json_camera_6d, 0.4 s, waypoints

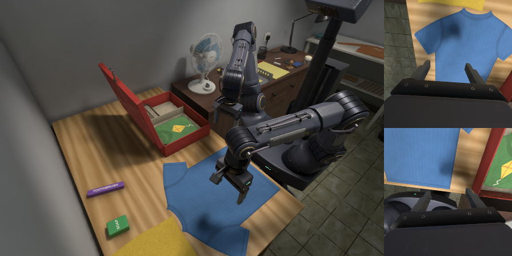R 149 -16 939, -3 75 66, -77 -44 46, 87. L 125 206 697, -1 75 66, -60 -53 59, 88. Base. Camera 802, 2 -75 -66
{"right": {"position": [0.149, -0.016, 0.939], "rotation": [-0.636, 0.499, -0.589, -0.772, -0.437, 0.463], "gripper": 0.087}, "left": {"position": [0.125, 0.206, 0.697], "rotation": [-0.798, 0.389, -0.460, -0.602, -0.535, 0.593], "gripper": 0.088}, "base": [0.000, 0.000, 0.000]}

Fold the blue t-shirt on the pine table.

{"right": {"position": [0.215, 0.047, 0.912], "rotation": [-0.500, 0.563, -0.658, -0.866, -0.345, 0.363], "gripper": 0.074}, "left": {"position": [0.143, 0.261, 0.679], "rotation": [-0.798, 0.383, -0.464, -0.602, -0.535, 0.593], "gripper": 0.075}, "base": [0.000, 0.000, 0.000]}
